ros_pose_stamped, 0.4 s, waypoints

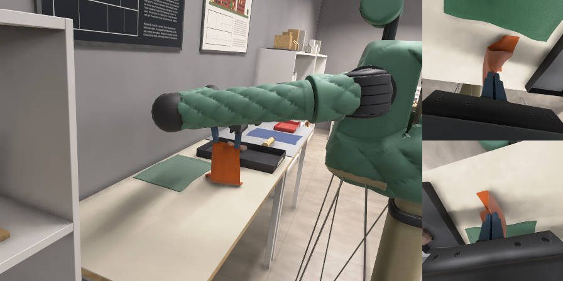R 567 -23 209, 5 -10 -99, -12 99 -10, 2. L 669 -9 216, -16 -12 -98, 12 -99 10, 2. Base. Camera 4 1236 618, 47 -84 -28, -86 -50 8
right_pose: {position: {x: 0.5669, y: -0.0234, z: 0.2093}, orientation: {x: -0.060, y: 0.997, z: -0.050, w: 0.021}}
right_gripper: {position: 0.0019}
left_pose: {position: {x: 0.6694, y: -0.0093, z: 0.2165}, orientation: {x: 0.993, y: 0.057, z: -0.083, w: 0.058}}
left_gripper: {position: 0.0018}
base: {forward: 0.0000, left: 0.0000, turn_left: 0.000}

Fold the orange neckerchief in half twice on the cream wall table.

right_pose: {position: {x: 0.5565, y: 0.0250, z: 0.1669}, orientation: {x: -0.061, y: 0.993, z: -0.097, w: 0.026}}
right_gripper: {position: 0.0012}
left_pose: {position: {x: 0.6591, y: 0.0405, z: 0.1734}, orientation: {x: 0.990, y: 0.057, z: -0.081, w: 0.104}}
left_gripper: {position: 0.0000}
base: {forward: 0.0000, left: 0.0001, turn_left: 0.001}
